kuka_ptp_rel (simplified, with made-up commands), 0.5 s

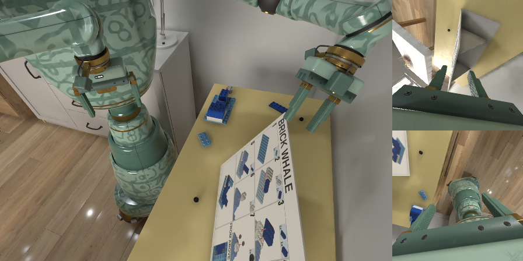R joints 93 5 -96 117 -126 102 -100, 283 35 273, 0 0 -100, 0 -100 0, 110. L joints 41 66 -27 79 134 -97 10, 490 432 287, 26 -57 -78, 39 80 -45, 50. Torso joints 398. Base. Camera 766 149 646, -66 13 -74, 26 96 -7

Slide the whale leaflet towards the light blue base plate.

L: PTP_REL {A1 11.89, A2 -12.25, A3 -4.45, A4 -11.83, A5 -5.92, A6 -3.13, A7 2.51}
